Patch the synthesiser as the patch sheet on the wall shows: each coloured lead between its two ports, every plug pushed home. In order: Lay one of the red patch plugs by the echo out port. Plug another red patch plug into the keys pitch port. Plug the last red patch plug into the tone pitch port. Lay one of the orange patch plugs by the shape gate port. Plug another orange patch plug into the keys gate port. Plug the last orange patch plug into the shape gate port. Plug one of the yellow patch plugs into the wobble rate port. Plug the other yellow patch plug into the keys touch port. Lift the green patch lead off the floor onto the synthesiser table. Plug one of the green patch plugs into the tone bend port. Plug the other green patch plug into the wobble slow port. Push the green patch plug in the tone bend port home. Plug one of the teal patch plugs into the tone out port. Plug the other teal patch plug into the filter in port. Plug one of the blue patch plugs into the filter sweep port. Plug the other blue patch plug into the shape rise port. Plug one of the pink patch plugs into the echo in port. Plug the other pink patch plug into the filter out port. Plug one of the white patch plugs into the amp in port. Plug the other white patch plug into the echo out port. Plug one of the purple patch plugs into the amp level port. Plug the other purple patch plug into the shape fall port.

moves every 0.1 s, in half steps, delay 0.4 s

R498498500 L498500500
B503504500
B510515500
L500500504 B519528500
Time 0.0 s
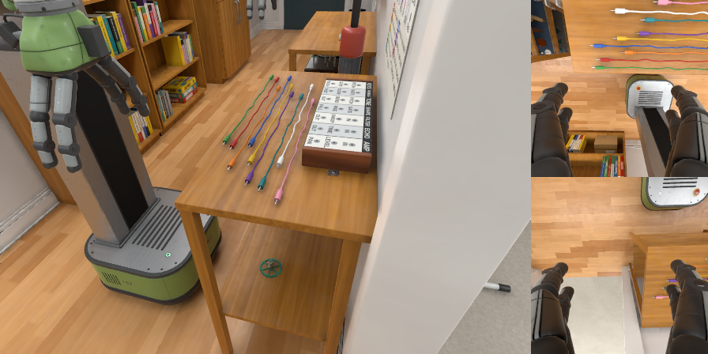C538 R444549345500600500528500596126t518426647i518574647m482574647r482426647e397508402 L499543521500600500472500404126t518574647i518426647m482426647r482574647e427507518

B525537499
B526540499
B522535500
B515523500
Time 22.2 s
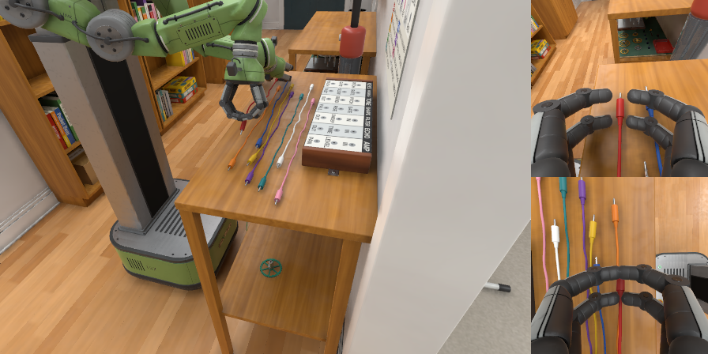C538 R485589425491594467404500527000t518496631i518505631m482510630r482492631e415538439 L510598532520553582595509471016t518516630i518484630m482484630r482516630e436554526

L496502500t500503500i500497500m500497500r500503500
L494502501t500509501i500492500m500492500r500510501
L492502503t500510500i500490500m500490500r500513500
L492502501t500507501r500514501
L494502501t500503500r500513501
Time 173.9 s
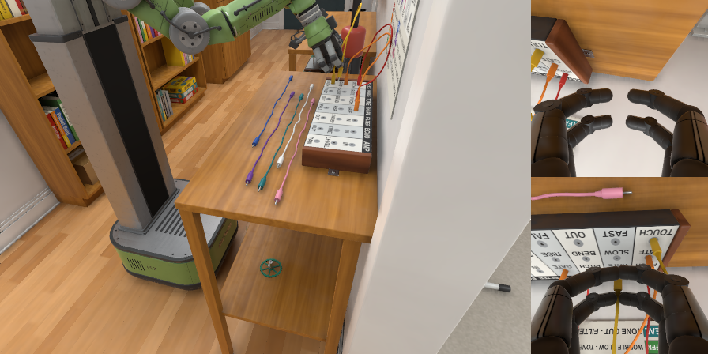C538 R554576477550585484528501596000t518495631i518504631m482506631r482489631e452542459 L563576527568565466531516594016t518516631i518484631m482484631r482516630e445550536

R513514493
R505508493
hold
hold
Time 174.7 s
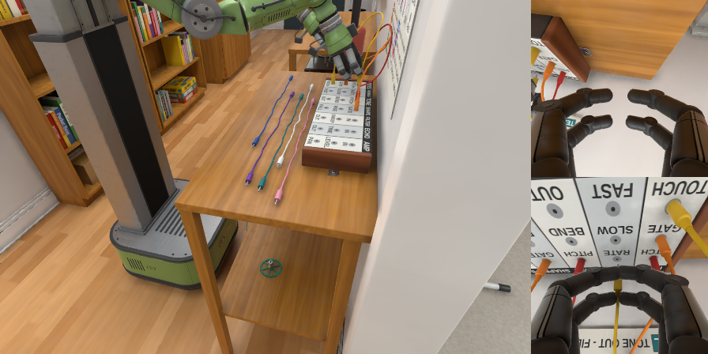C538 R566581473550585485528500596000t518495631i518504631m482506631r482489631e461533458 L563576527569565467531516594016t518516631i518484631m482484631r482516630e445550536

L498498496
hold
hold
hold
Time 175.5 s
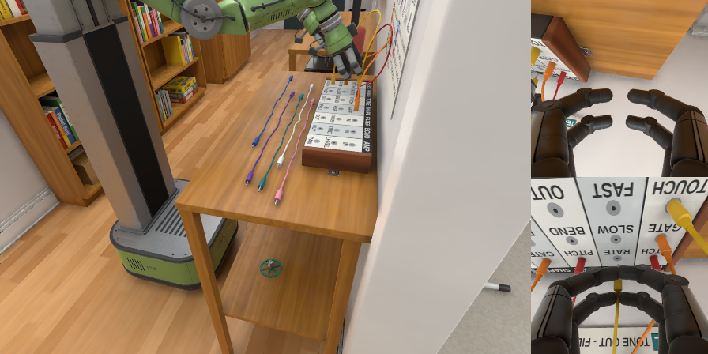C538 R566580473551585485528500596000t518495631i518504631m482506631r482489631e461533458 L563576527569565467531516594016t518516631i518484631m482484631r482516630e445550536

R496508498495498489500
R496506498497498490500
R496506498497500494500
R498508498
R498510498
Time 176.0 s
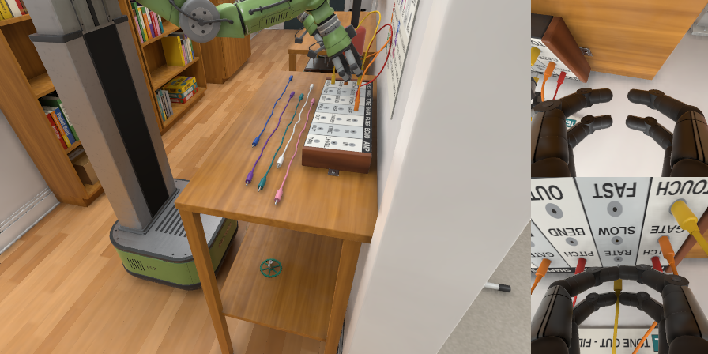C538 R566581473554582483528501596000t518495631i518504631m482506631r482489631e460535458 L563576527569565467531516594016t518516631i518484631m482484631r482516630e445550536

R498510498
R496510498
R498508498
R496508498
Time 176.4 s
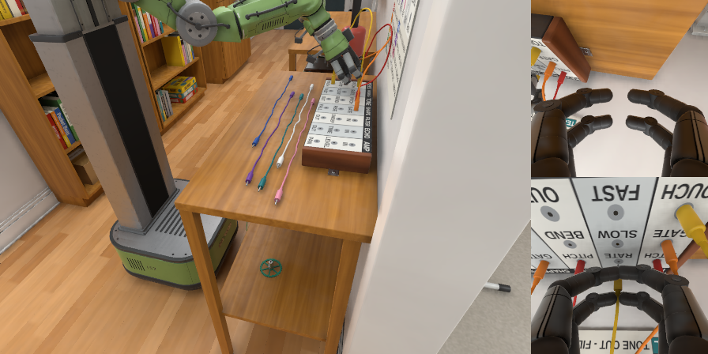C538 R566583472557580482528502596000t518495631i518504631m482506631r482489631e457537458 L563576527569565467531516594016t518516631i518484631m482484631r482516630e445550536

R496510498
hold
hold
hold
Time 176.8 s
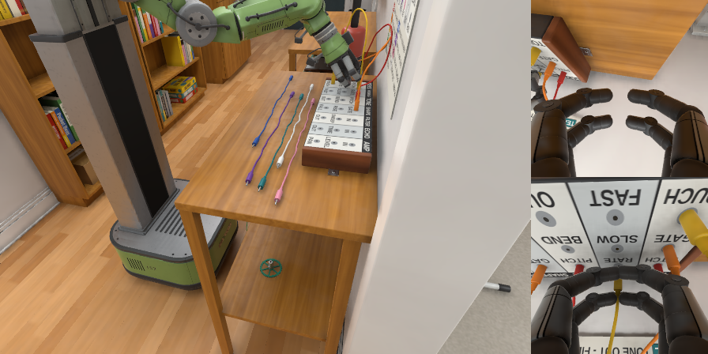C538 R566585472557580482527502596000t518495631i518504631m482506631r482489631e457537458 L563576527569565467531516594016t518516631i518484631m482484631r482516630e445550536

hold
R496514498
R496522498
R498524498
R496530498
R494534497
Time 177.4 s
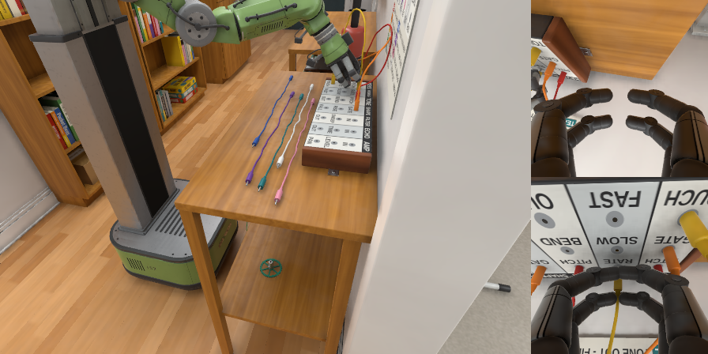C538 R566585473558580482527502596000t518495631i518504631m482506631r482489631e457538458 L563576527569565467531516594016t518516631i518484631m482484631r482516630e445550536

R492530497
R490528497r500529478
hold
R492520497
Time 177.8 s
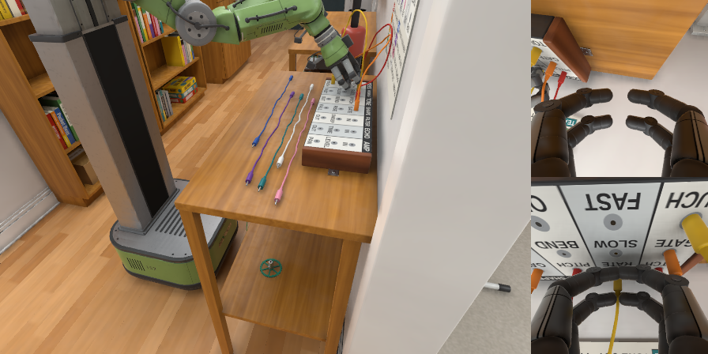C538 R567588473558579482528502596000t518495631i518504631m482506630r482489631e458537458 L563576527569564467531516594016t518516631i518484631m482484631r482516630e445550536

R494510497
R496504496
R496500496
hold
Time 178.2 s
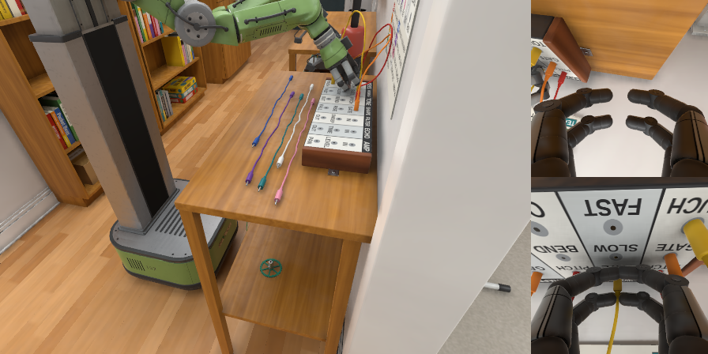C538 R566588473559579482528501596000t518495631i518504631m482506630r482488630e457538458 L563576527569564467531516594016t518516631i518484631m482484631r482516630e445550536

R496500498
hold
hold
Rt501517486i500474477m500476480r500526480 Lt500504500i500495500m500495500r500505500
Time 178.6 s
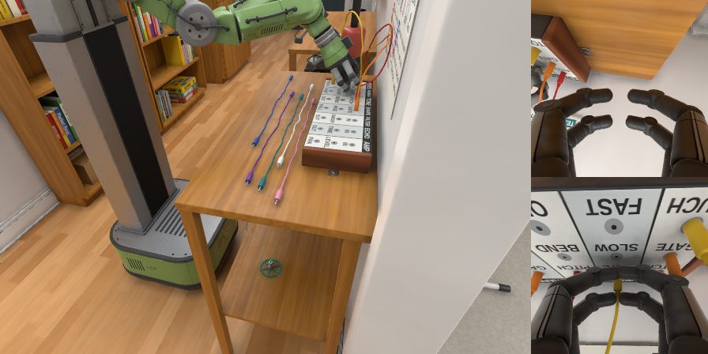C538 R566588473557580482527502596000t518495631i518504631m482506630r482488631e457538458 L563576527569565467531516594016t518516631i518484631m482484631r482516630e445550536

Rt501506493i500487489m500488490r500515490
Rt500494499i500505497m500504498r500501497
Rt500489500i500512499m500510500r500496499
Rm500511501r500494501
Rt500494501i500508502m500508502r500494502
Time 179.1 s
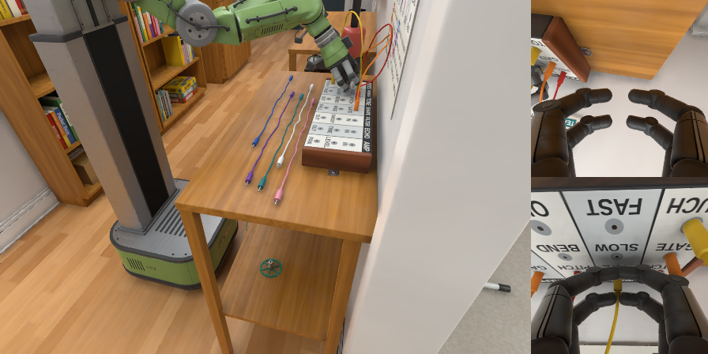C538 R566588473557580482527502596000t519495631i518504631m482506630r482489631e457538458 L563576527569565467531516594020t518518631i518482631m482482631r482518630e445550536

Rm500503501r500497501
hold
R496492498r500501500 L490498503504506504500
R490486501i500502500m500499500 L475498511513518509500
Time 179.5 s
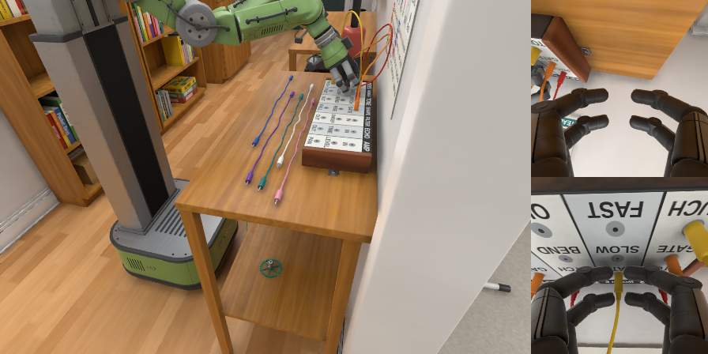C538 R566588473557580482528502596013t519485630i518514630m482515630r482485630e457538458 L563576527569565467531516594025t518520631i518479631m482479631r482521630e445550536

R476478505i500501500 L460498518524530514500
R459474511 L446498524532540519500
R439472517 L439498527537546522500
R422474521 L437496527539550524500
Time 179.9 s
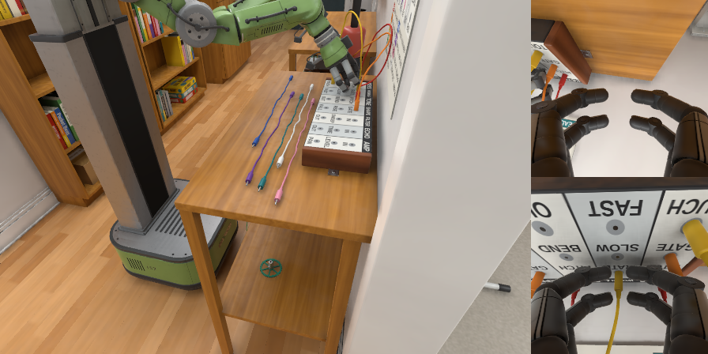C538 R566587473557580482528502596016t519484630i518515631m482516631r482484631e457538458 L562576528566567466534514593025t518520631i518479631m482479631r482521630e445550536

R411478516500498502500 L437496529539552524500
R411482500498496504500 L439496529541552524500
R417486477499490506500 L441496527541552526500
R426492450497484510500 L442496524541550526500
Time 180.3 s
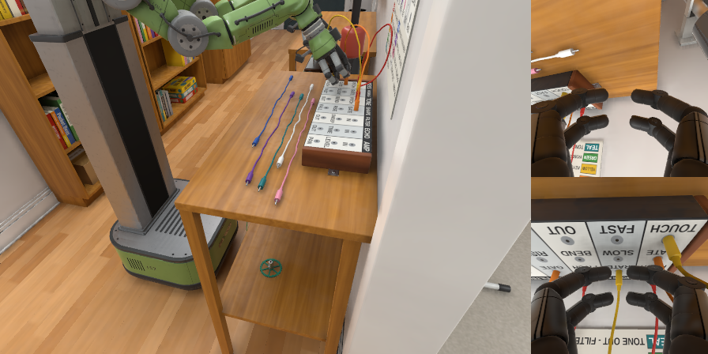C538 R556582475557580482527502596016t519484630i518516631m482515631r482484631e451543458 L550577533546582467559499581025t518520631i518479631m482479631r482521630e448547537

R433496425496480515500 L442496522541550526500
R438498412496478517500 L444496520539548524500
R439498406496478519500e479510476 L450498518535544522500e493478487
R439498404496476519500e472516461 L457496515530536519500e489476487
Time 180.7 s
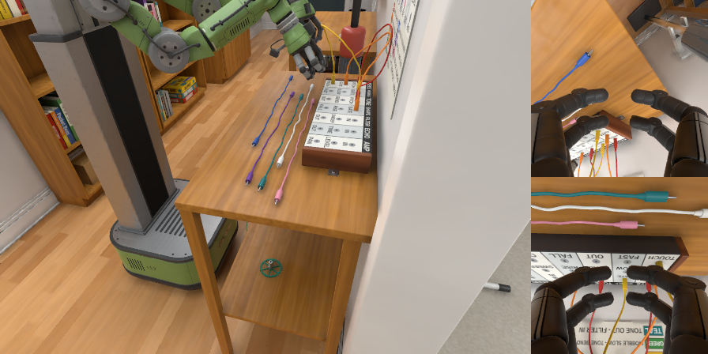C538 R537578474556582485521503598016t519484630i518516631m482515631r482485631e437552455 L537577540520596481585492551025t518520631i518479631m482479631r482521630e452542538

R441498404496474517500e483506478 L471498511519524512500e489482491
R441500404496476517500 L487498505509512505500
R441500404496476517500 L496498500
R441498404496476519500
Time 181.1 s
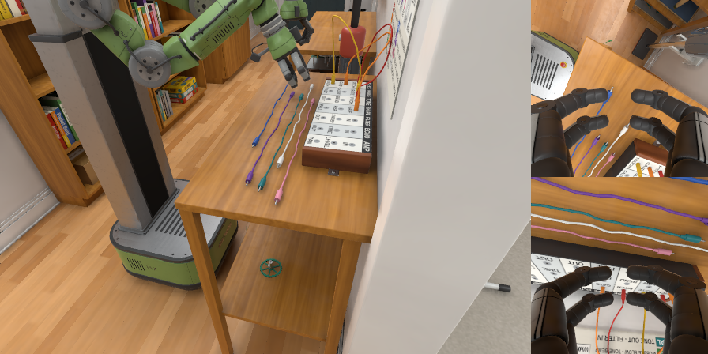C538 R524578456548588492504507600016t519484630i518516631m482515631r482484631e428557446 L525577545502600504598497518025t518520631i518479631m482479631r482521630e451538535

R443498406496476519500
R443498406496476519500
R441498404494476519500
R443498404494476517500
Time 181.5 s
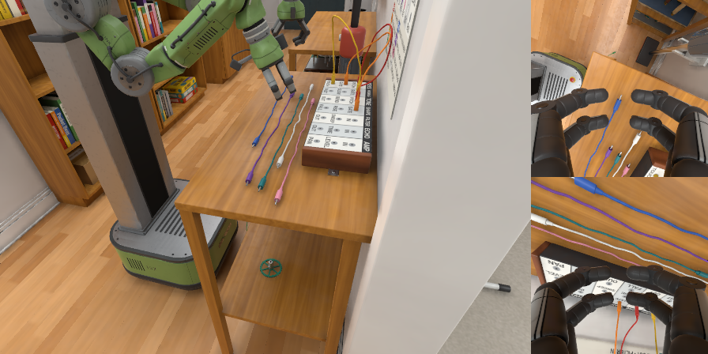C538 R511578436538592498484509598016t519484630i518516631m482515631r482484631e421559438 L522577546499599510599500510025t518520631i518479631m482479631r482521630e449536534

R443500404496474517500
R443498404496474519500
R443498404494476519500
R441498406494476517500
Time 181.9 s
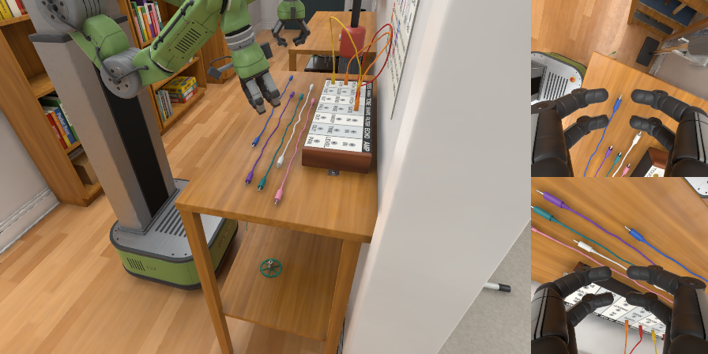C538 R499577416527596501466509594016t519484630i518516631m482515631r482484631e419558433 L523577546499599510599500510025t518520631i518479631m482479631r482521630e449536534

R442498408494476517500
R444498410496476517500
R449498417496478517500
R458498430495482513500
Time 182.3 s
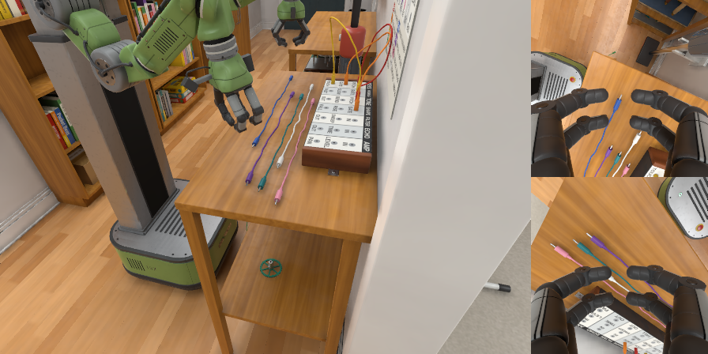C538 R486577395514599502448506585016t519484630i518516631m482515631r482484631e418552428 L523577546499599510599500510025t518520631i518479631m482479631r482521630e450536534

R471498451495488509500
R483498478496494504500
Re493454509
R498498500
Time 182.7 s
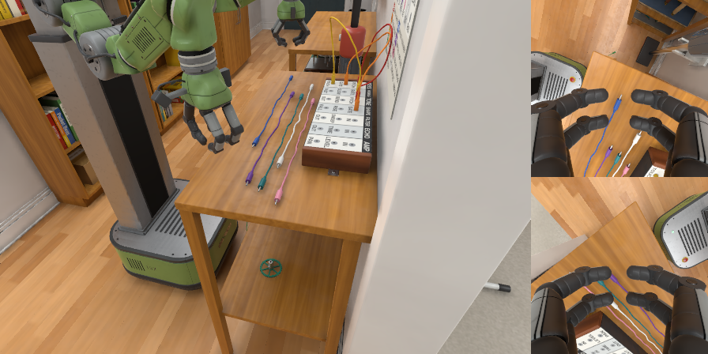C538 R475577377503600501434501575016t519484630i518516631m482515631r482484631e418544422 L522577546499599510599500510025t518520631i518479631m482479631r482521630e450536534

hold
hold
Re493456507
R500500502 L498500502
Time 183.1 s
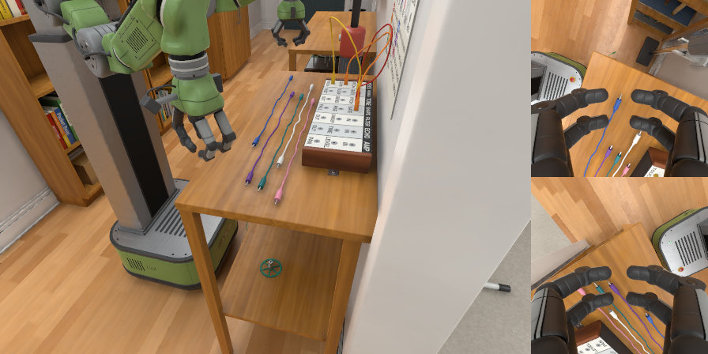C538 R472577372500600500431500572016t519484630i518516631m482515631r482484631e418541420 L522577546499599510599500510025t518520631i518479631m482479631r482521630e449536534

hold
Re493456507
Re493456507
Re493456507
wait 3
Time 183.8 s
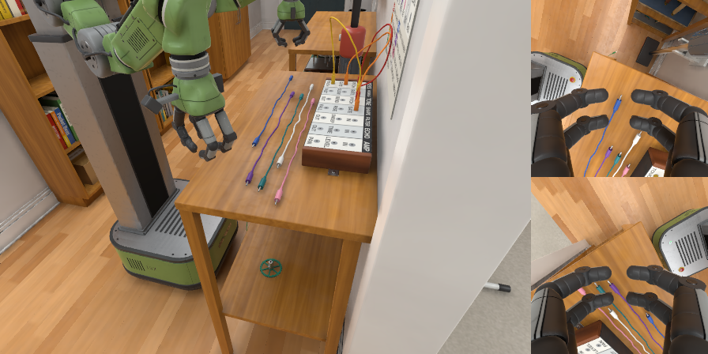C538 R472577372500600500431500572016t519484630i518516631m482515631r482484631e419542420 L522577546499599510599500510025t518520631i518479631m482479631r482521630e449536534

B493500500
B479500500
B464500500
B453500500
B445500500
B440500500
B441500500
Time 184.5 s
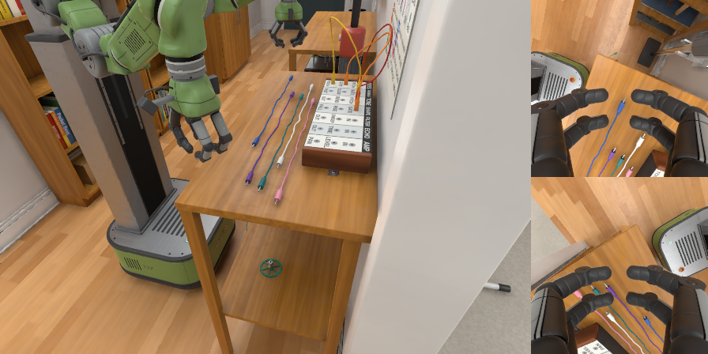C538 R468578374499600500431499572016t519484630i518516631m482515631r482484631e415541422 L518578547498599510599501510025t518520631i518479631m482479631r482521630e446536536

B446500500
B454500500
B464500500
B478500500
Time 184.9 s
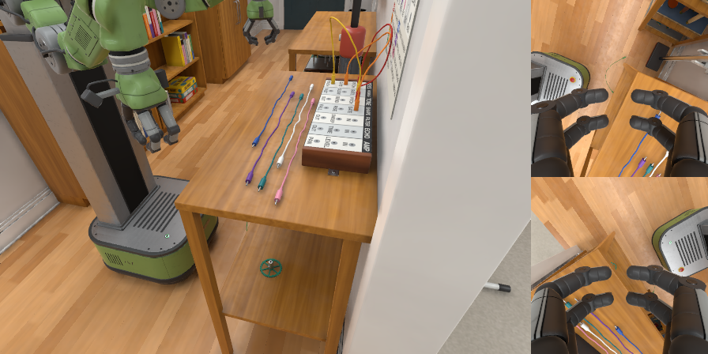C538 R443576381500600500431500572016t519484630i518516631m482515631r482484631e393541428 L493576555499599510599500510025t518520631i518479631m482479631r482521630e423536542

hold
hold
hold
hold
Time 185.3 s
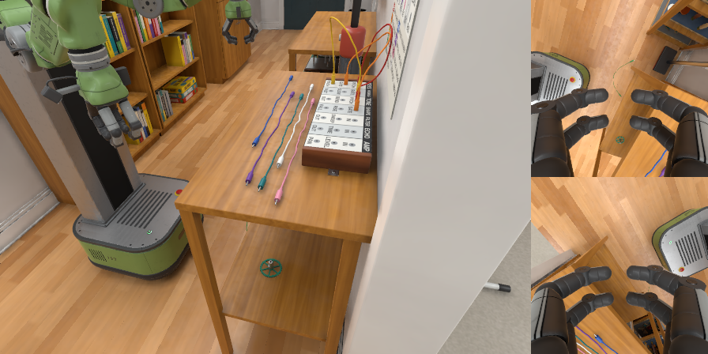C538 R425576386500600500431501572016t519484630i518516631m482515631r482484631e373542433 L475576560499599510599500510025t518520631i518479631m482479631r482521630e404536548

hold
hold
hold
hold
